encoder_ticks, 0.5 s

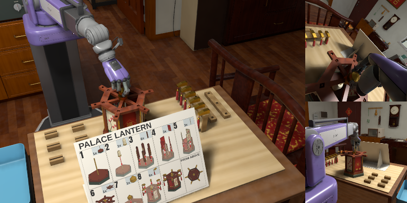R joints -13 94 97 4 -57 -7, 712 177 1037, -1 0 -100, 95 32 -1, 23, tips 14 27 122, 24 64 123, 6 66 122, -8 29 64, -17 31 56. Torso joints 703. Base. Camera 1679 -77 1803, -72 28 -64, 37 93 -1
1904,3112,97,2097,1399,1966,23,14,27,122,24,64,123,6,66,122,-8,29,64,-17,31,56,703,0,0,2048

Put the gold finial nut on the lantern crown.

1784,3109,145,1650,1135,2858,8,16,40,119,23,56,121,6,61,121,-9,29,63,-16,31,57,703,0,0,2048
